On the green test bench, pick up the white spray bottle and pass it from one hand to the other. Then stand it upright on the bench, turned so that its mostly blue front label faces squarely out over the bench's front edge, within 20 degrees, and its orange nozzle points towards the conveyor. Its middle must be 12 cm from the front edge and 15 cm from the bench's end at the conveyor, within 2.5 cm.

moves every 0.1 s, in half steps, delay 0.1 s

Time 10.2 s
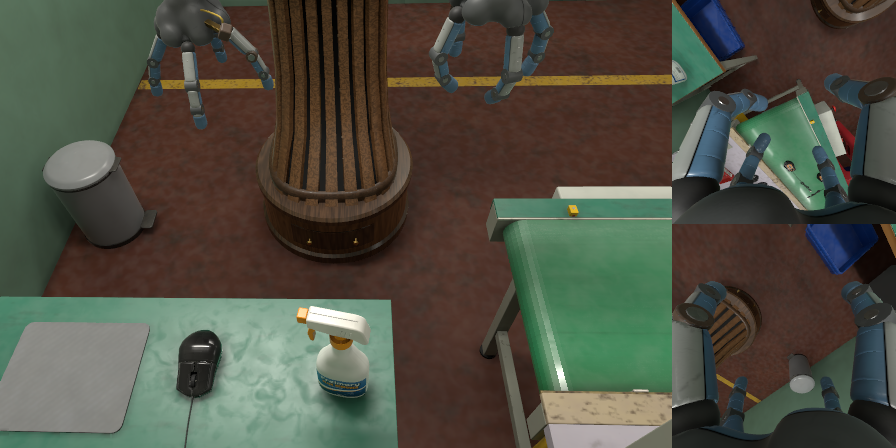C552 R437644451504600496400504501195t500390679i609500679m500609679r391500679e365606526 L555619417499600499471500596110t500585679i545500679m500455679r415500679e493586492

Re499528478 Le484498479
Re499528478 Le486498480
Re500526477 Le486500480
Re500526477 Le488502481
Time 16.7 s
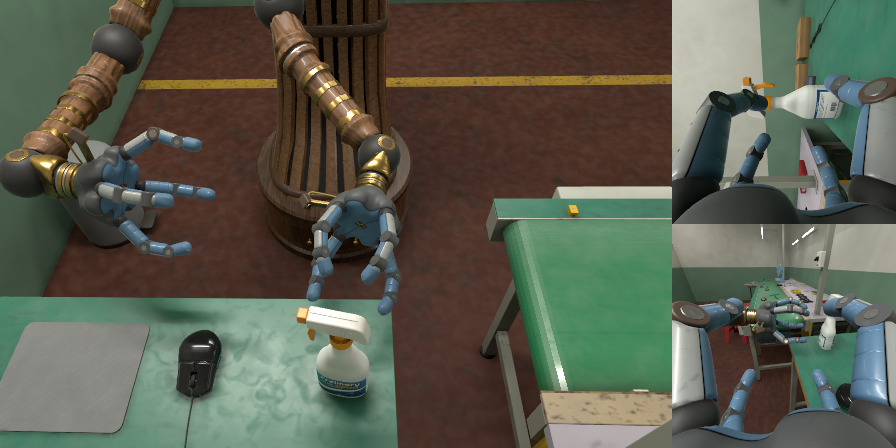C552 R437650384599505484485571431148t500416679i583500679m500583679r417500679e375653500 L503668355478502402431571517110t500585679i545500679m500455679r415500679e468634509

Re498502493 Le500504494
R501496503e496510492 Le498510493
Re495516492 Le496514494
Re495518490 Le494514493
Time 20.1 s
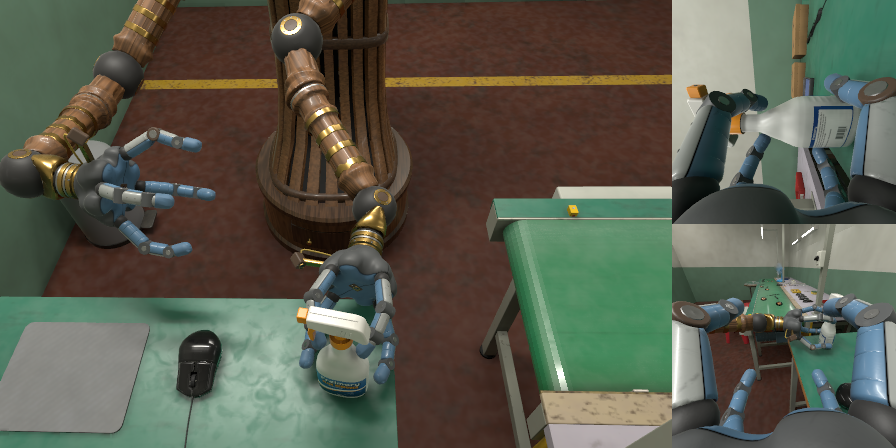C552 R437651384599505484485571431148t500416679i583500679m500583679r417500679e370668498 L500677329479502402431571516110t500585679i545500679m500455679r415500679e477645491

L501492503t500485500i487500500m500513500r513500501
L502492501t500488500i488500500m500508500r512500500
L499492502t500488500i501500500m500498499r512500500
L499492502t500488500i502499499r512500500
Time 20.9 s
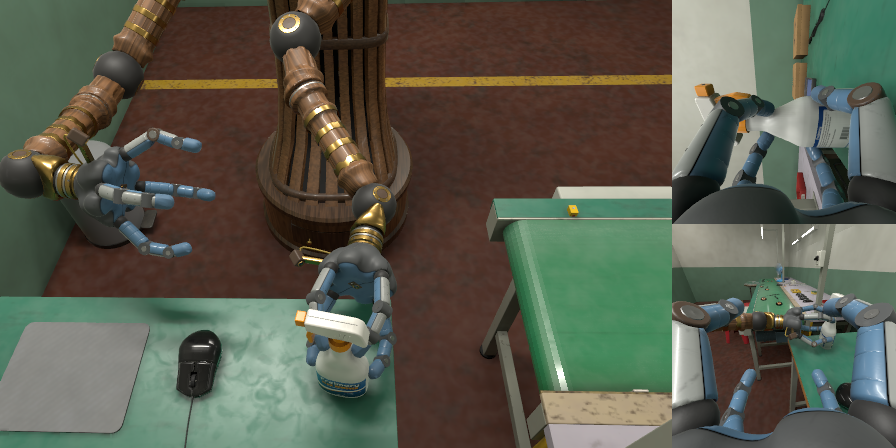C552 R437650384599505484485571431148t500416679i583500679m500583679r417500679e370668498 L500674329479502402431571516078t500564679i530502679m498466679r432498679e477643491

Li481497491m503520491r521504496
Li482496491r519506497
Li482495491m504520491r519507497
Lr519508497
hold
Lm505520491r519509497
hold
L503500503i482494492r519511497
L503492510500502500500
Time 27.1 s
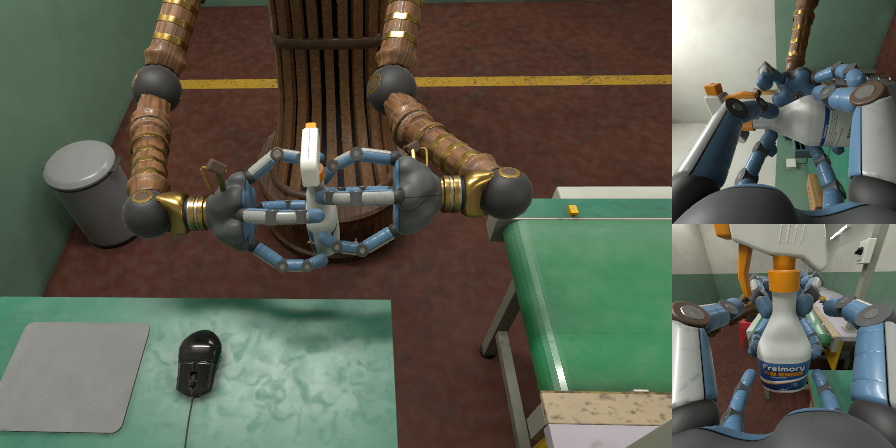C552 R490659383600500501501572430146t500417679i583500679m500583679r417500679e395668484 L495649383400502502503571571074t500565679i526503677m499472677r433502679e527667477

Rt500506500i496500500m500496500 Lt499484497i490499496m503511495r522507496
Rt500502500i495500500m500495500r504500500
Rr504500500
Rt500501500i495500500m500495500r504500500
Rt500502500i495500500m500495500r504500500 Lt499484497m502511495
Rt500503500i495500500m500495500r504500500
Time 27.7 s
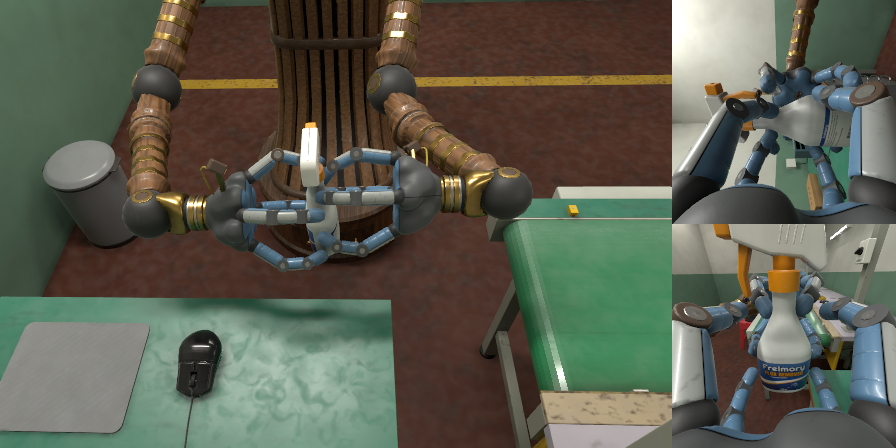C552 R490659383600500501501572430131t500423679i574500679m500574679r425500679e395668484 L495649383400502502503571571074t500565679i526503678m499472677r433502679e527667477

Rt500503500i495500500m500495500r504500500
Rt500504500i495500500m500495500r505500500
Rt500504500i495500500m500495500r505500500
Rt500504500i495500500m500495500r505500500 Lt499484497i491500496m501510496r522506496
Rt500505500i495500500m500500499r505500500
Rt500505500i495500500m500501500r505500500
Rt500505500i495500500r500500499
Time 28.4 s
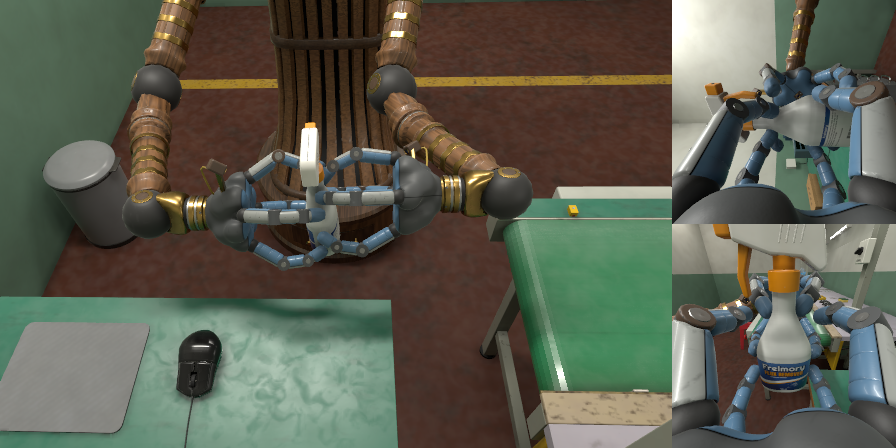C552 R490659383600500501501572430119t500431679i566500679m500569679r431500679e395668484 L494649383400502502503571571074t500565679i526503678m498472678r433502679e527667477

Rt500505500i495500500
Rt500505500i495500500
Rt500505500i495500500r499500500
Rt500506500i495500500 Lt499484497i491500496m500509496r523506495
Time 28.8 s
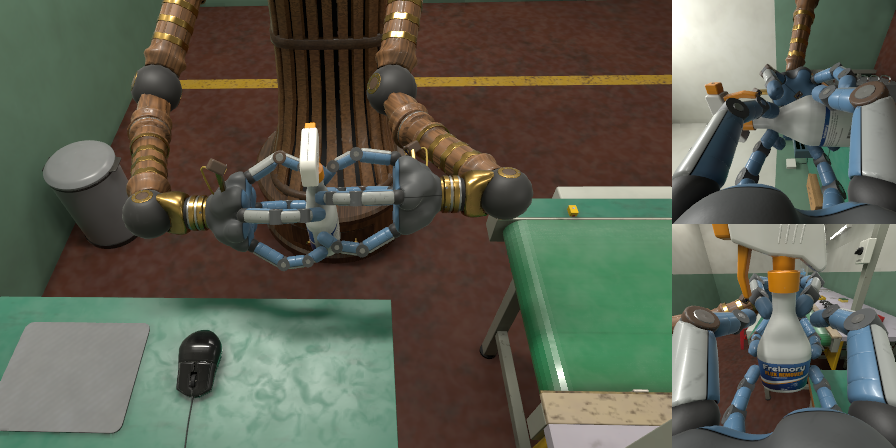C552 R490659383600500501501572430114t500437679i560500679m500570679r431500678e395668484 L495649383400502502503571571073t500565679i526503678m498472678r433502679e527667477

Rt500506500i494500500
Rt500506500i494500500
Rt500506500i494500500
Rt500506500i494500500 Lt499484497i496500498m500504498r521507496
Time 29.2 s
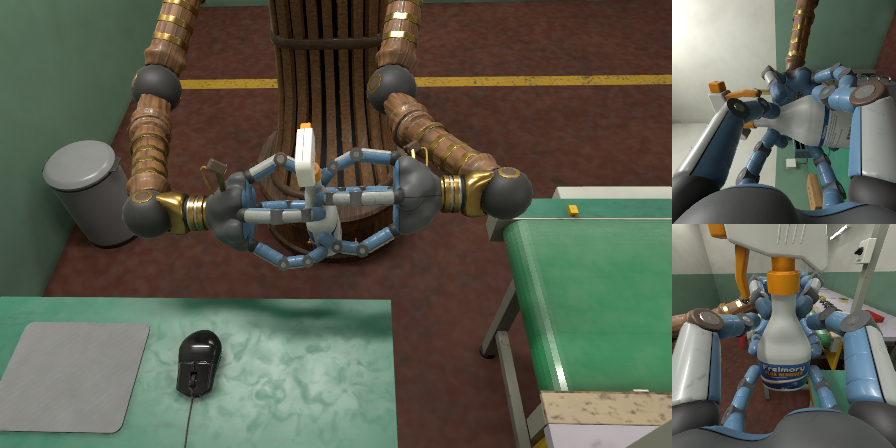C552 R490659383600500501501572430107t500444679i554500679m500570679r430500679e395668484 L495649383400502502503571571067t500564678i520504675m498478675r433501678e527667477

Rt500506500i494500500 Lt499485497i491496494m502509495r521507496
Rt500506500i494500500
Rt500506500i494500500
Rt500506500i494500500 Lt499485497i498499499m500502499
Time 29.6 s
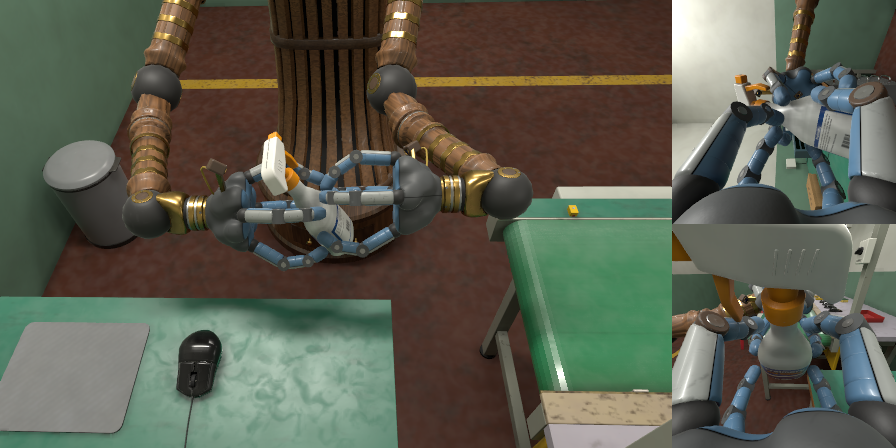C552 R490659383600500501501571430099t500451679i547500679m500570679r430500679e395668484 L495649383400502502503571571057t500563678i512500670m500487671r434500678e527667477

Rt500506500i494500500
Rt500506500i494500500
Rt500506500i498500500
Rt500506499i500500499
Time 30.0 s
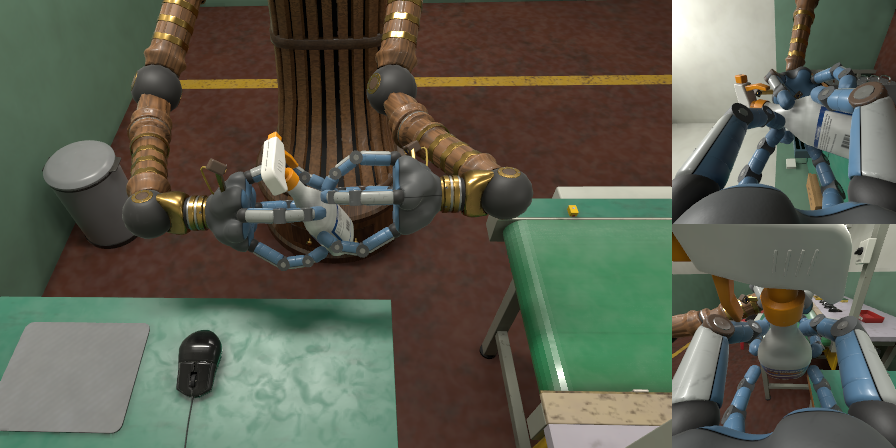C552 R490659383600500501501571430092t500459679i542500680m500570679r430500679e395668484 L494649383400502502503571571057t500563678i511500670m499487670r434500678e527667477

Rt500504498i492500497m500494499r506500499
Rt500508496i484500494m500485498r515500498
Rt500513494i477500491m500478496r522500496
Rt500513494m500481497r519500497 Lt499487498
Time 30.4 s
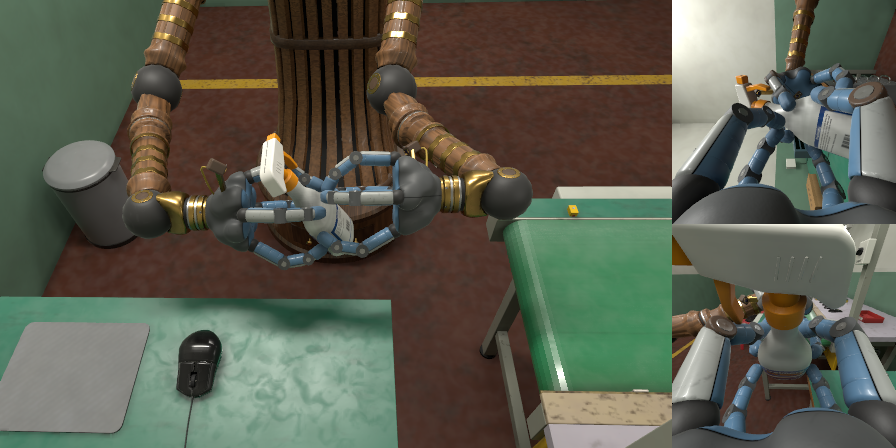C552 R490658383600500501501571430081t500462678i538501678m501563678r440499677e395668484 L494650383400502502503570571057t500563678i511500670m499487670r433500678e527667478

Ri480498492m499485498r513501498
Rm498487498
Rt500511496i481496492r512503498 Lt499486497
Rt500508497i484497493m498487498
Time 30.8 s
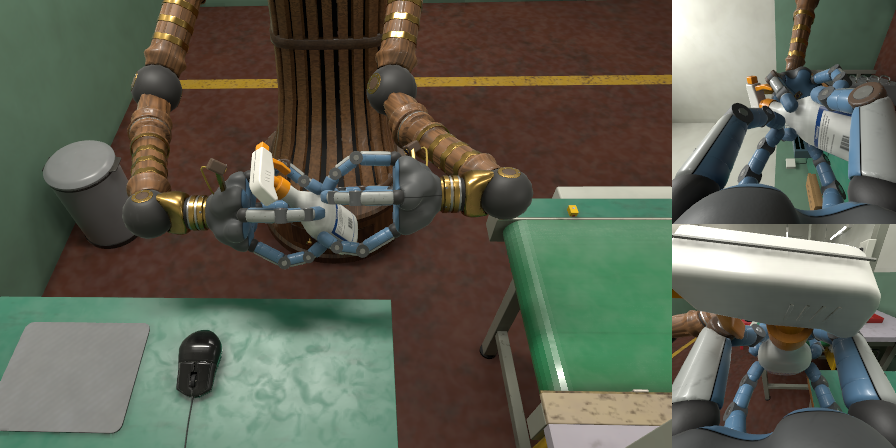C552 R489659383600500501501571430073t500467676i533501677m501560678r442498677e395668484 L495649383400502502502571571054t500561678i511500670m499487670r437501678e527667477

R501494503t500506498i487497494m499486497r512504497 L499498502499502502500t500485497i496500500m501504499r521499497
R502492501499500502500 L498498499
R503492499 L499496497e517498495
R501490496501498504500 L498496495t500487497i493499498m501507498r517504496e523502496
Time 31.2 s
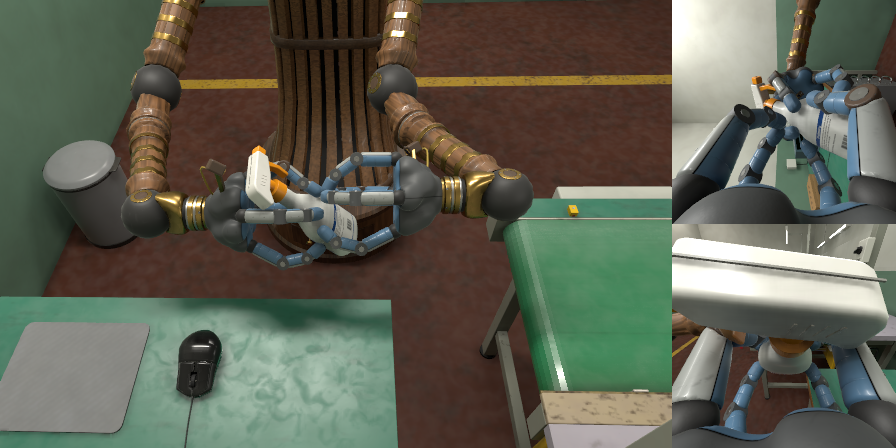C552 R489659382600501501500571430074t500468676i533500677m502561678r442499677e395668484 L494649382400501503503571571044t500552677i509501671m499488671r453497676e529667477

R502488494500498506500 L498498493t500489498i491499498m501509498r509503498e521498495
R503488492500498506500t500504499m497484498r512503498 L497496490499498502500t500490498i491498497r507503498e517494494
R503488492499500508500 L496496488t500490498i491498497m502509497r507504499e518492492
R502484488500500511500i489501495m496484497 L497496486499500504500t500492499i490497496m503511496r508502499e519488490
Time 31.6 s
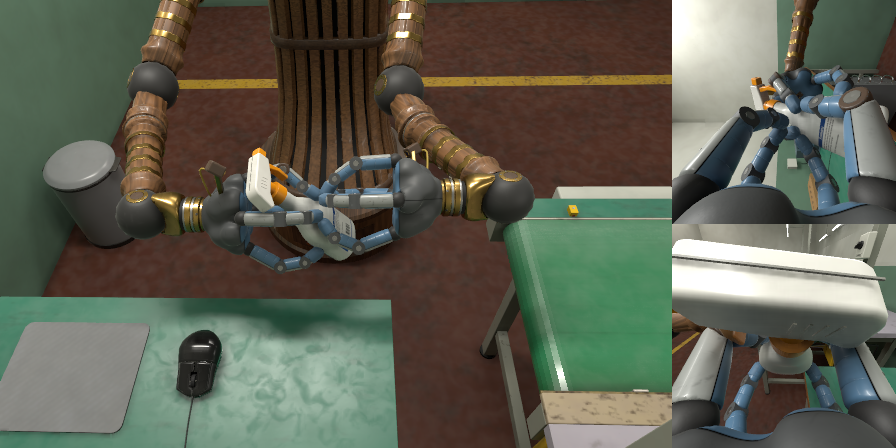C552 R489658380600506501497571430074t500468676i532498676m502562678r443500677e395664481 L494648380400501502502570571032t500544676i506504672m496492672r459498674e532667476

R501484485500498513500 L495496483t500492499i489496496e522484487
R502484482502498513500i489503495m495484497 L494494481499498502500t500492498i489496495m504511495r508502498e522484487
R503482480501498515500 L493494478499498502500t500491497i488495494m505512494r509503497e523482485
R503480480500498517500i490505496 L492492476497498503500i488495494m505513494r510503498e523476483
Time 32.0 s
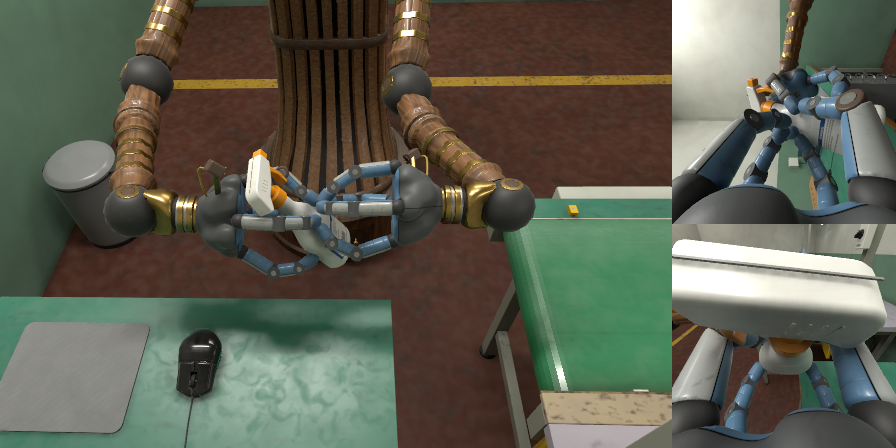C552 R488656375599516502490571430074t500468676i532497676m502562677r443500677e395655475 L494647375400499502501570571027t500541676i503506673m494494673r460497674e536664473

R502480477499498519500 L493492474497498503500i488494494
R503480475501498520500t500503499i491506496m494484497r512501497 L491492471499498504500t500492498m506512493r510504498
R504482476501498520500 L491492473499498504500t500491498i488493493m507512493r511504498
R506482477501498520500i491508496m493484497r513501497 L488490474i488493492m507513492r511504497
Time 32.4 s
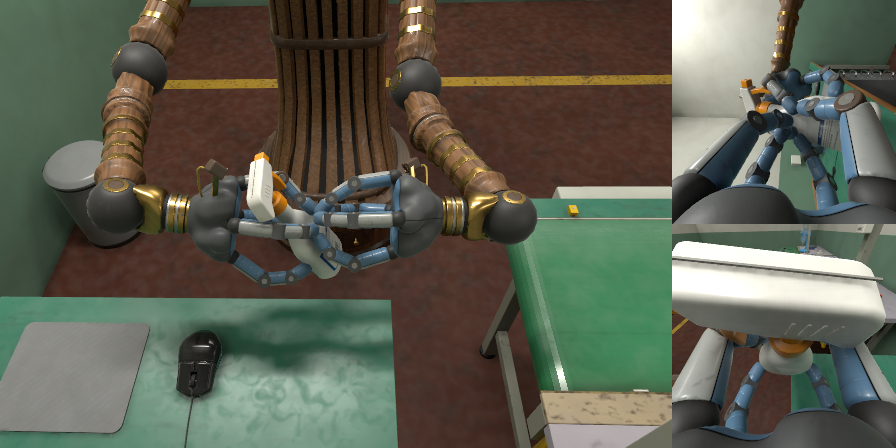C552 R486654368596528503482569430074t500468676i531497676m502562677r442500677e398643469 L493645369400496502498570571023t500538676i502507674m493496674r462497675e539658469

R508484477499498519500 L488490474497498501500t500493498i487493493
R508484479500498517500i492509497 L487488476499498504500t500493498m507514492r512503496
R509486482500498517500 L489490479t500494499i488492494m507512494r510503497
R509488486500498517500 L487490483t500497500i492492496m508509496r507503499
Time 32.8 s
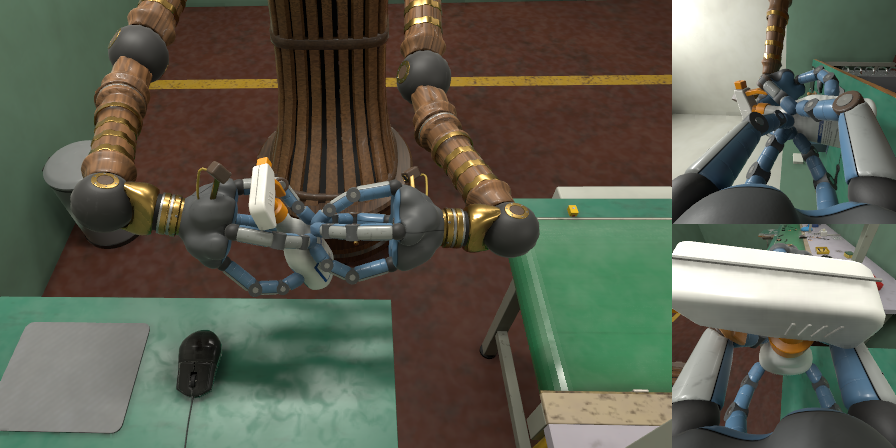C552 R485652362592539505475567430074t500469676i531497676m501562677r442500677e404630463 L492644363400494501497570571020t500536676i500508674m492497674r462497675e543650465

R510488489501500515500t500502499i493510497m493484497r514501497 L488490487497498501500t500502501i498492499m508503499r501503501
R512492491500500513500 L487490489t500503501i499492499m508501499r499502501
R511492493500500511500 L486492493499498504500i499493499m507502499
R511492498501500509500i494510497m494482497r515501496 L484494496
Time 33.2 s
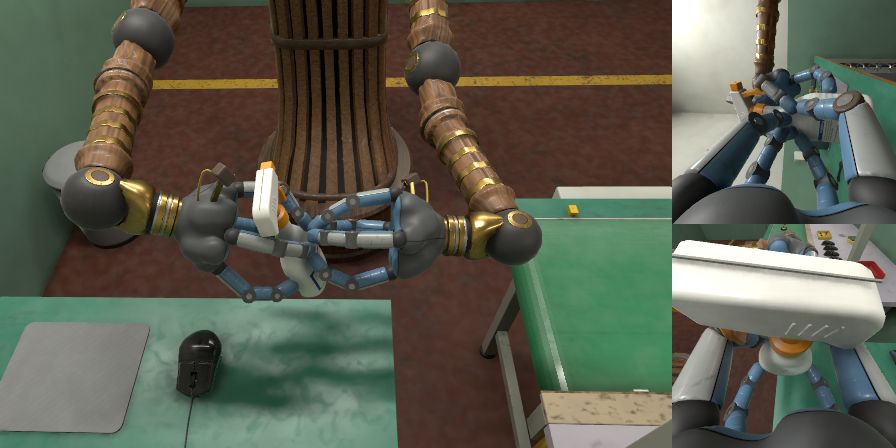C552 R484650358589546505470565430074t500468676i530498676m500562677r442500677e411621460 L492643359400493501496571571027t500539677i505505677m495493677r460498676e546644462

R513492500499500508500 L485494499
R514492503t500501500m494484497r516501496 L487494500r502500500
R513494505501500504500 L486494503i495495497
Lr502499500
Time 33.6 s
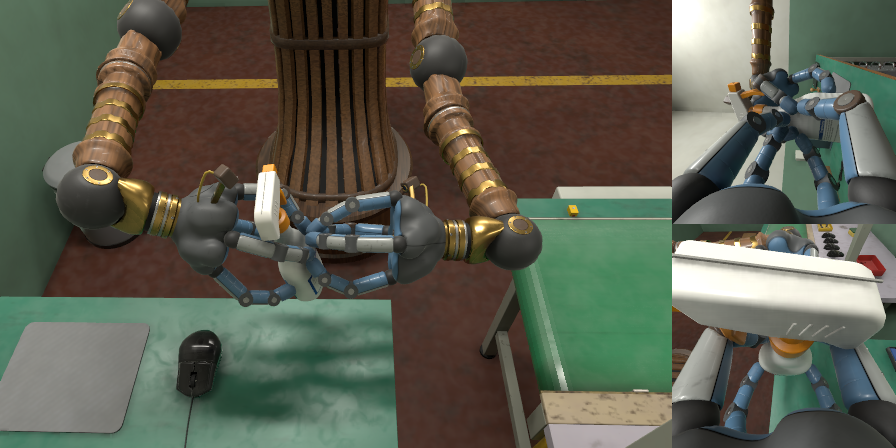C552 R484650357587549505468564430075t500468676i530499676m500562677r441499677e416616459 L492642357400493500495571571027t500539677i505505677m496493677r459498676e547640461

Rm494483497
hold
Lr503500500
R514500514 L488498509t500501501
R514508514t500501500e527498497 L488508509e501502496
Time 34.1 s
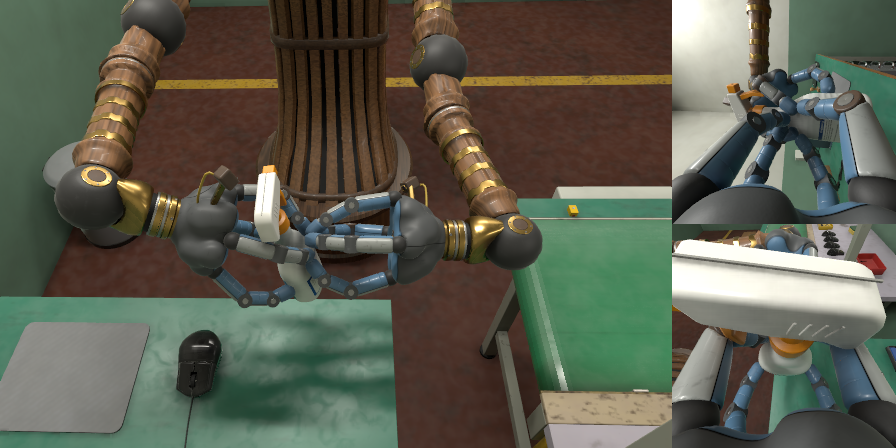C552 R484650356587549505468564430075t500468676i530499676m500562677r441499677e417615458 L492642357400493500495571571027t500539677i505504677m496492678r459497676e547640461

R514524514499498502500r517502496e531512496 L488522509e501520498
R513538511i495509497e527532497 L486538508t500501501r504499500e501532496
R513548511i495509498e524542498 L486546508e506534496
R512556513e526546499 L486554510e508534496
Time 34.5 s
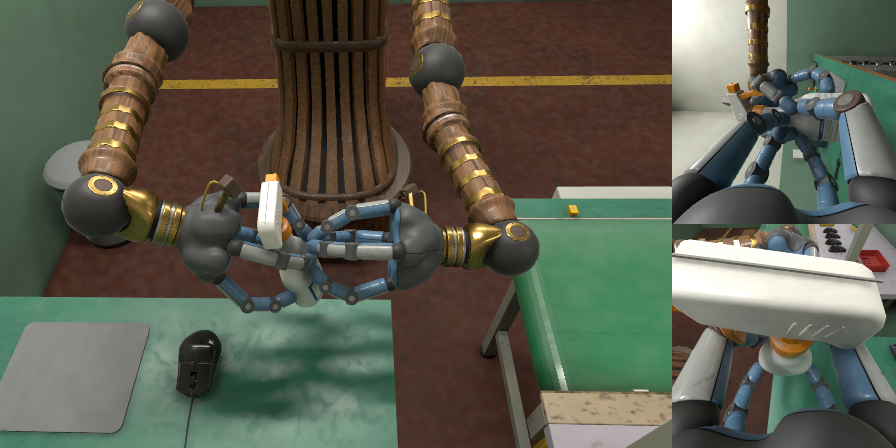C552 R484655356587550505468563430075t500468676i531499676m500562677r441499677e418619458 L492648357400494500495571571027t500539677i505504677m496492678r459498676e547646461

R514552514m493483497e527544497 L486552510e508530496
R514544514e524540498 L488542509e506530496
R514540514e522538497 L488538509e504530495
R514540514e522538497 L486540510e504530495
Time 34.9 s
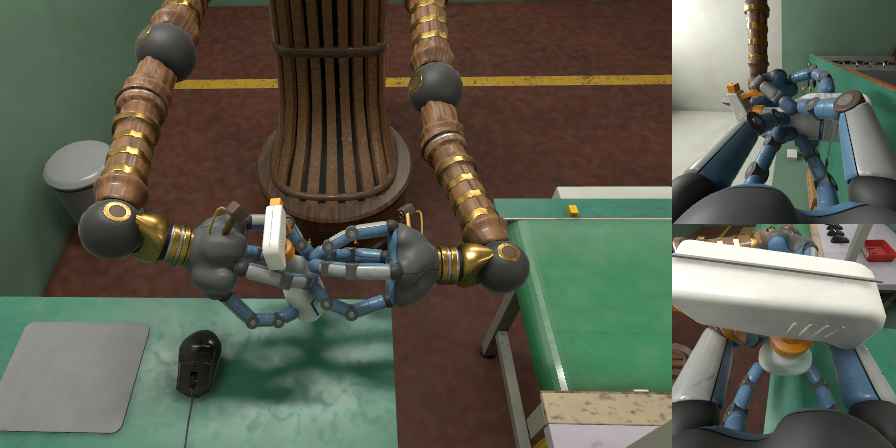C552 R484668356587550505468563430075t500468676i531499676m500562677r442499677e419632458 L492661357400494500495570571027t500539677i505504677m496492678r459497676e548659461

R512536513e520538499 L486536510e501532496
R512524513e518532498 L486524508e499528497
R512508513e518512498 Le503508497
Re522496499
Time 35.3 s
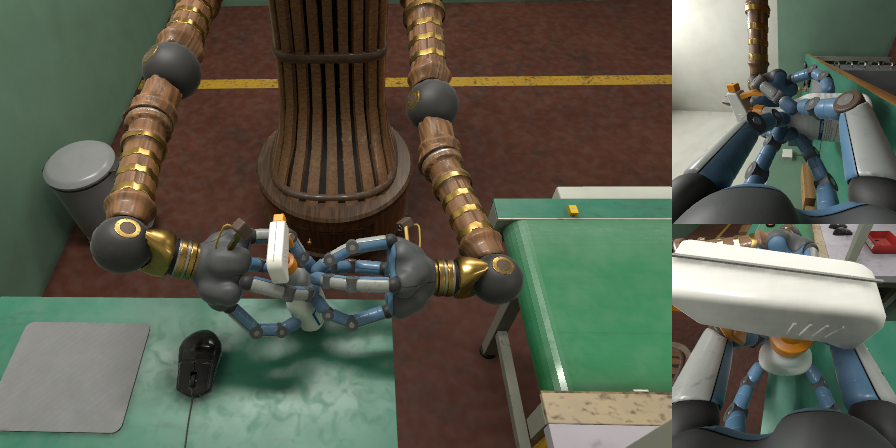C552 R484676356587550505468563430075t500468676i531499676m500562677r441499677e418640458 L492668357400493500495570571027t500539677i505504677m496492678r459497676e547667461

R514494514 Le503484497
hold
hold
L490498509i496496498m503504498r503500500
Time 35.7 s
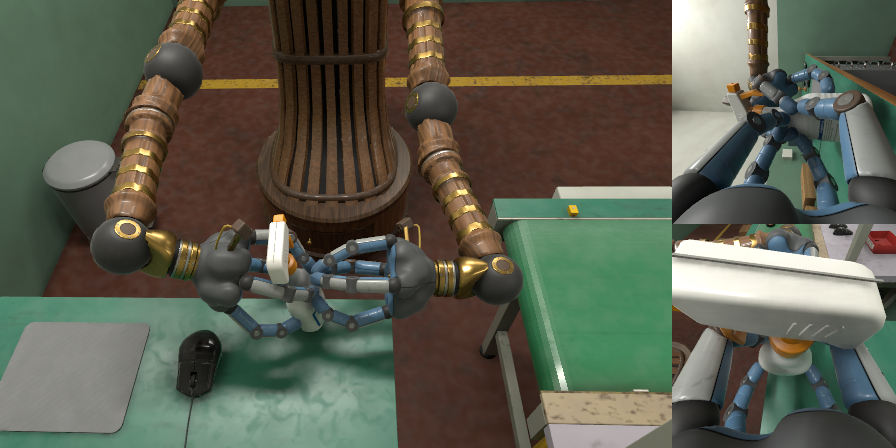C552 R484675356587550505468563429075t500468676i531499676m500562677r441499677e419639458 L492668357400493500495571571027t500539677i505504677m496492678r459497676e547667461

L497498509499500502500i498499499m501502499r501500500
Rr518503496 L505498510t500501500i501500500m500499500r499500500e517482495
Ri495509498m494481497 L510498508t500501500i501500500m500499500r499500500e520476497
Rm494480496 L520496509t500502500i502499500m500498500r499500500
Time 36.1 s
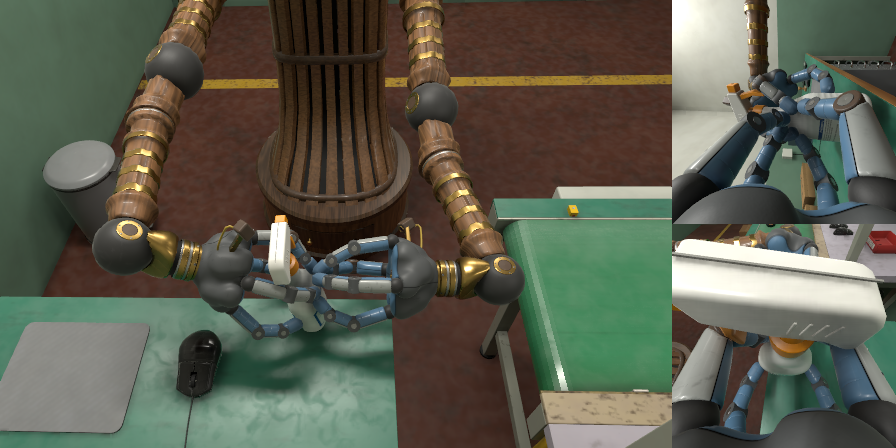C552 R485676356587550506468563430075t500467676i531500677m499562677r442499677e420638458 L493668357400493500495571571029t500540677i506505677m495492678r456497677e548666461

Ri494506497r517504496 L529496513t500503500i503499500m500497500r499500500
L551488519t500506500i507499500m501494500r496500500
Ri493503496m495481496 L568482525t500512501i518498501m503482501r488501501
Rr516506496 L581470536500498500500t500517501i529497501m503472501r482502501
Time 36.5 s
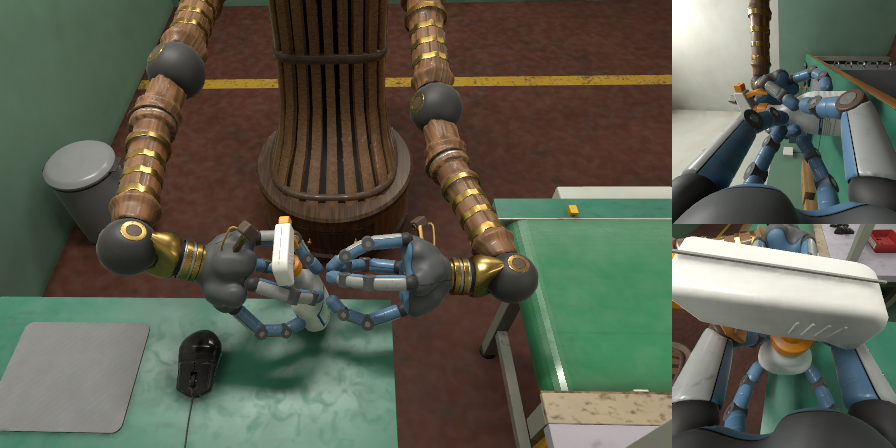C552 R486676356586550506468563430075t500467677i532503678m499561677r442498677e421638458 L502667359400493500495571571038t500545677i510504677m496488678r454497677e551670462

Ri492502496 L583462545t500519501i535497501m503465501r479502501
L572460548500494500500t500517501i536497501m502464501r481502501e515548523
L560462545500488500500t500510501i527498501r488501501e519560530
Ri492501497r516507496 L553464547501486498500t500503500i517499501m501485500r496501501e526564535
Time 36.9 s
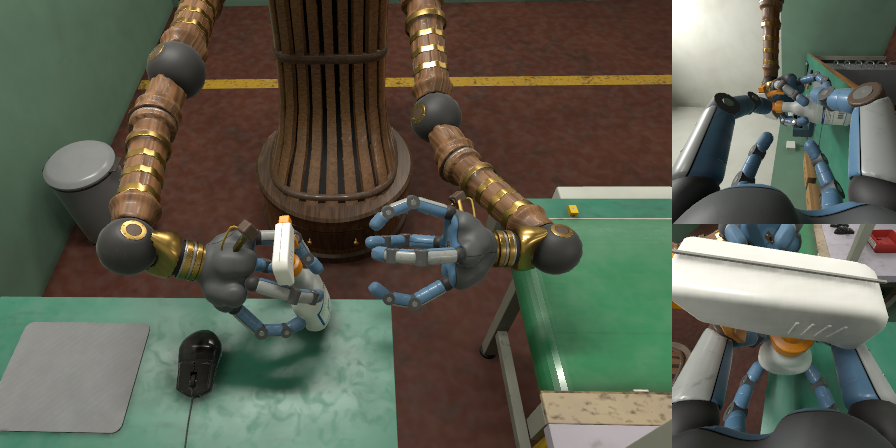C552 R486676357586550506468563430075t500467677i532502677m499561677r442498677e421638458 L518659367400494494492570571097t500566679i548501678m499450679r431500678e552683469

L555458552501482498500t500498500r501500500e536564541
L558456557499480497500t500496500i503500500r504500500e543564546
L558456557499480497500t500496500r504500500e535554543
Ri493501496 L553460553501480498500t500495500r505500500e522542534
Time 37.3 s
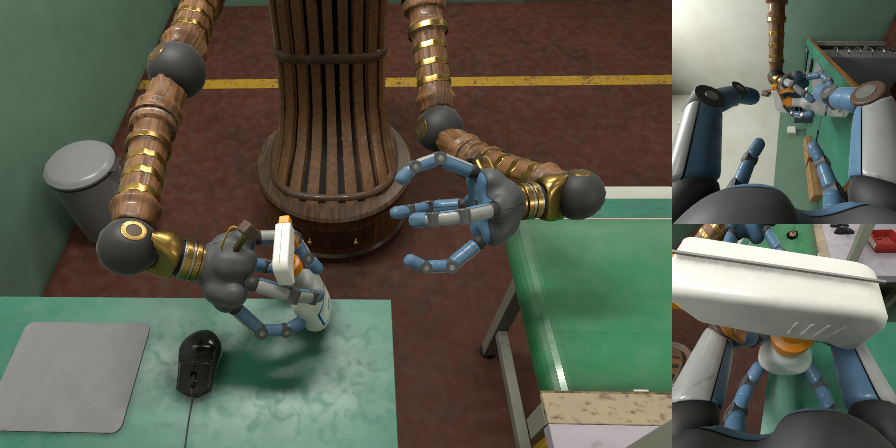C552 R486676357586550506468563430074t500467677i532502678m499561677r442498677e421638458 L531651378402498479484571569106t500565679i559500679m500440679r431500679e559698479

Ri493500496r516508496 L540466542500482500500t500495500r505500500
L527476531500488500500r505500500
Rm495481496 L515486516r505500500
Lr505500500
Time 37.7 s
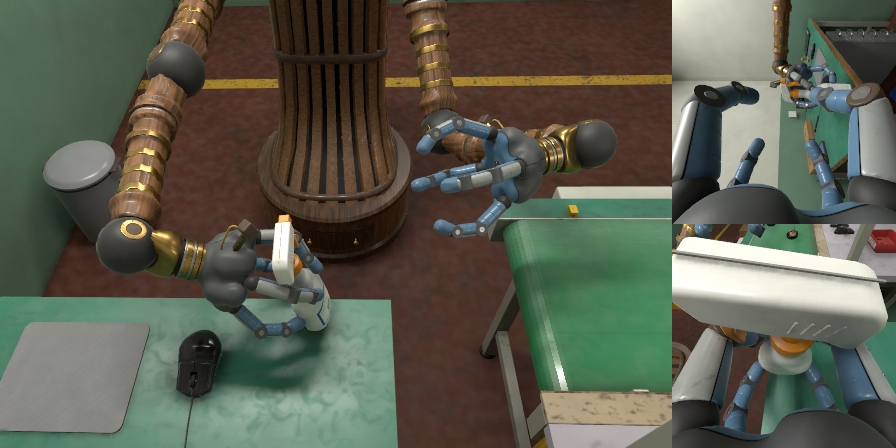C552 R486676357586550506468563430074t500467677i533502677m500561677r442498677e421638458 L539645385405500467477570567101t500560679i560500679m500440679r436500679e561703483

L499498502497500501500
Ri492500496
R498494512 L499498504500500500500
Rr516508496
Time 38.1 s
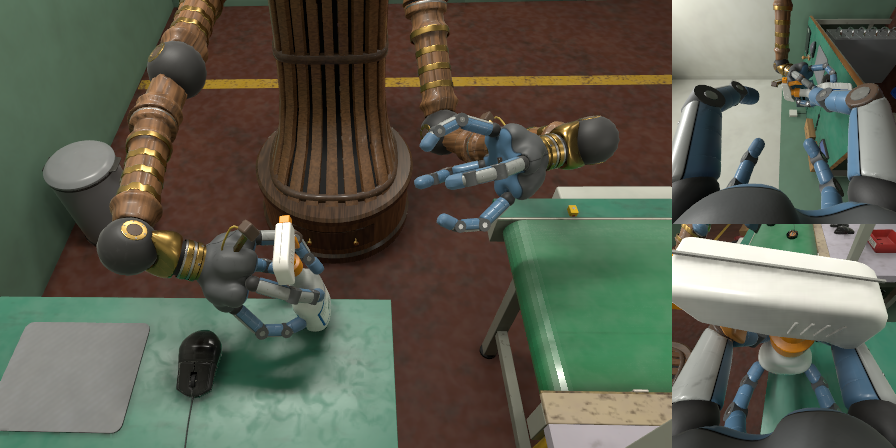C552 R486676357586550506468563430074t500467677i533502677m500561677r442498677e421638458 L539645385405499467476571566100t500560679i560500679m500440679r440500679e561703483

Ri492499496
R497492508500504500500
R498486506500510500500
R494482504499516502500
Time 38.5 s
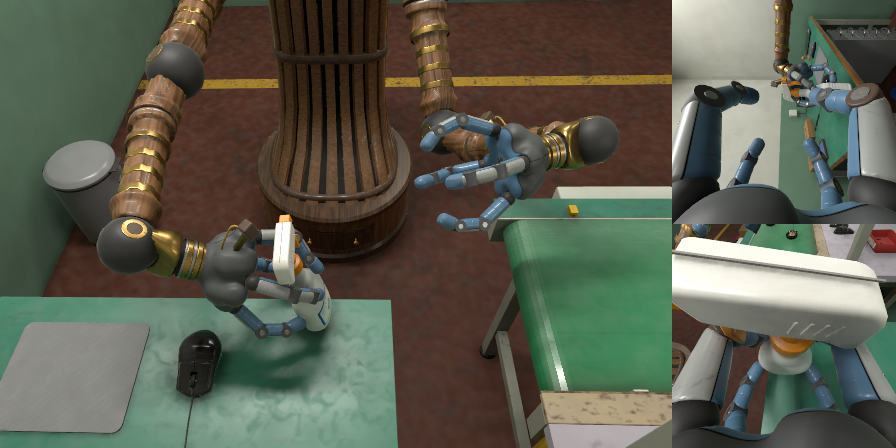C552 R486675356586551504466563430074t500467677i533501677m500561677r442498677e414642459 L539645385405499467476571567100t500560679i560500679m500440679r440500679e561703483

R494478500499522502500r515509496
R495476496501526503500
R496476494501528503500
R496478492499528502500
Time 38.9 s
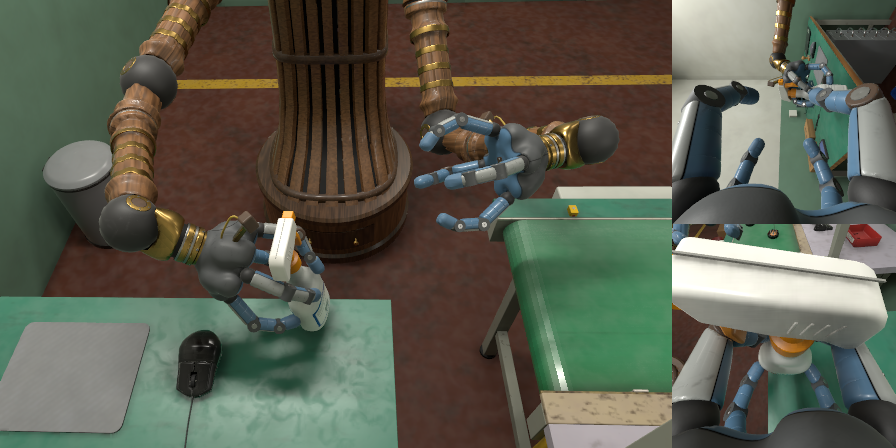C552 R486672355584553490453563438074t500467677i533501677m500561677r442498677e399649463 L539645385405499468476571567100t500560679i560500679m500440679r440500679e561703483

R496482492499528502500i492498496m495482496
R498484493501528503500
R498486493501530503500
R497488490501530503500
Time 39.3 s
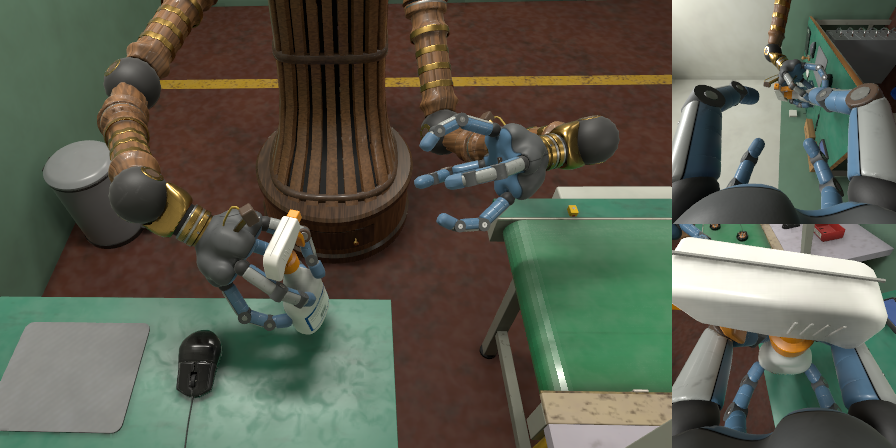C552 R485669352579555473440562450074t500467677i533501677m500561677r442499677e390652466 L539645385405499468476571567100t500560679i560500679m500440679r440500679e561703483

R496490492501528503500i492498497
R497490490499528504500
R501492492499528504500
R499492491501528504500
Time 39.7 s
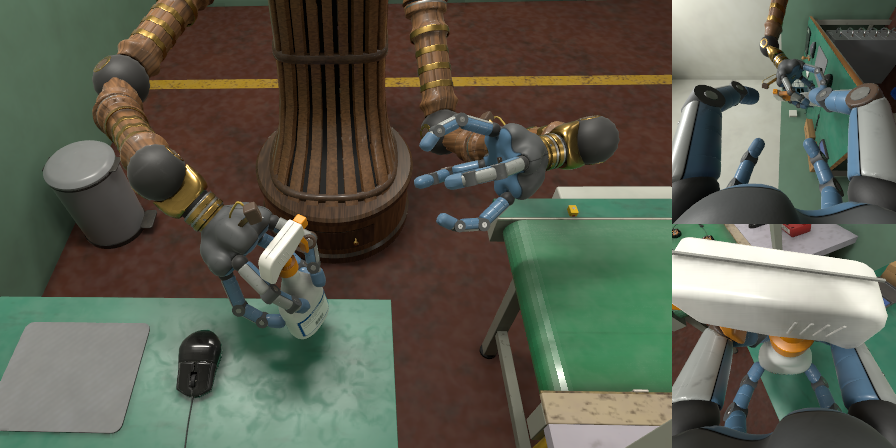C552 R485668348570557457429560465074t500467677i533500678m500561677r442499677e385650468 L539645385405499467476571567100t500560679i560500679m500440679r440500679e561703483

R498494493501528504500
R499496491501528504500
R499498491501530503500
R501498492501530503500e509480493
